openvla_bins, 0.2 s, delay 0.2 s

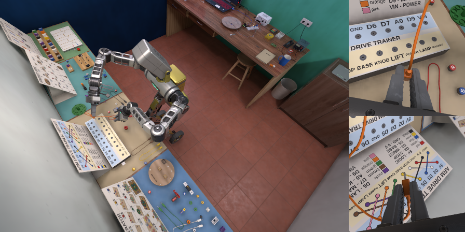R -532 -10 1049, -11 99 12, 66 16 -73, 11. L -440 23 1196, -74 42 52, -16 -87 47, 11. Base. Camera 1245, 8 -46 -88

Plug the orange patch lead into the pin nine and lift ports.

104 137 163 149 83 132 0 104 148 137 129 135 141 1 128 128 128
